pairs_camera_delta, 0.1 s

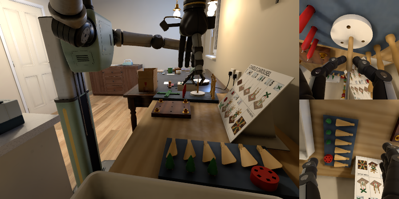R 130 -106 463, 5 95 32, 3 -32 95, 126, tips 0 -75 145, 23 74 147, 0 74 147, -23 74 147. L 356 -115 1114, 0 96 -28, 100 -1 -3, 12, tips 0 16 145, 23 -102 129, 0 -13 147, -23 -102 129. Base. Camera 371, -5 -95 -32

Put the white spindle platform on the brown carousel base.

R: position x=+0 y=+0 z=+0 | L: position x=+0 y=+0 z=+0 grip=-12 thumb thumb_x=+0 thumb_y=-2 thumb_z=+0 index index_x=+0 index_y=-1 index_z=+0 middle middle_x=+0 middle_y=+7 middle_z=+0 ring ring_x=+0 ring_y=-1 ring_z=+0 | base forward=+0 left=+0 turn_left=+0.0
